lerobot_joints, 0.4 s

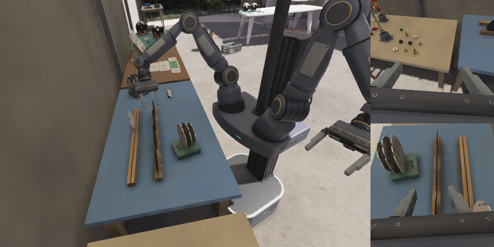R joints 9 27 -16 88 33 69 66, 505 -256 202, 17 66 -73, 97 -25 0, 59. L joints 59 -16 -42 131 54 74 35, 191 429 247, 88 -6 -47, -13 -98 -13, 110. Torso joints 483. Base. Camera 717 562 694, -35 -71 -61, -87 49 -7
{"right_j1.pos": 9.3, "right_j2.pos": 27.0, "right_j3.pos": -15.6, "right_j4.pos": 88.1, "right_j5.pos": 33.5, "right_j6.pos": 69.0, "right_j7.pos": 66.0, "right_grip.pos": 54, "left_j1.pos": 58.9, "left_j2.pos": -16.3, "left_j3.pos": -41.9, "left_j4.pos": 131.5, "left_j5.pos": 54.4, "left_j6.pos": 74.4, "left_j7.pos": 34.5, "left_grip.pos": 100, "t1.pos": 483.1, "forward.pos": 0.0, "left.pos": 0.0, "turn_left.pos": 0.0}

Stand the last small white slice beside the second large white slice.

{"right_j1.pos": 17.7, "right_j2.pos": 37.8, "right_j3.pos": -17.0, "right_j4.pos": 67.7, "right_j5.pos": 35.7, "right_j6.pos": 77.7, "right_j7.pos": 67.1, "right_grip.pos": 54, "left_j1.pos": 58.9, "left_j2.pos": -16.3, "left_j3.pos": -41.9, "left_j4.pos": 131.5, "left_j5.pos": 54.4, "left_j6.pos": 74.4, "left_j7.pos": 34.5, "left_grip.pos": 100, "t1.pos": 483.1, "forward.pos": -0.1, "left.pos": 0.0, "turn_left.pos": 0.0}
